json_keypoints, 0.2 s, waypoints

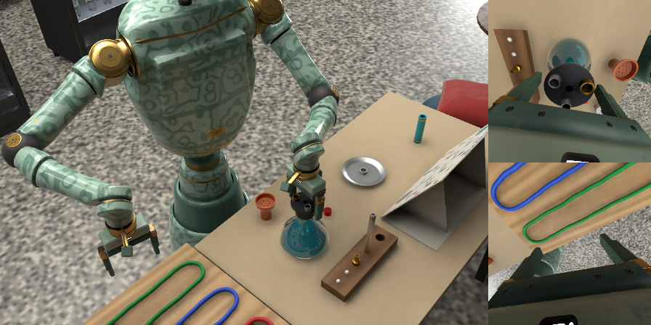R 415 -390 213, 0 0 -100, 0 -100 0, 110. L 471 98 173, 0 1 -100, -100 -6 0, 102. Base. Camera 1249 -501 1213, -66 35 -67, 52 85 -6
{"right": {"points": [415.3, -389.9, 333.3, 415.1, -325.0, 213.2, 415.2, -455.0, 213.3]}, "left": {"points": [471.6, 96.9, 292.9, 410.7, 93.8, 172.9, 532.3, 101.2, 172.8]}, "base": [0.0, 0.0, 0.000]}

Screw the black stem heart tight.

{"right": {"points": [415.3, -389.8, 333.2, 415.2, -324.9, 213.2, 415.3, -454.9, 213.3]}, "left": {"points": [471.9, 95.6, 293.1, 418.4, 67.7, 172.8, 525.1, 126.3, 173.4]}}
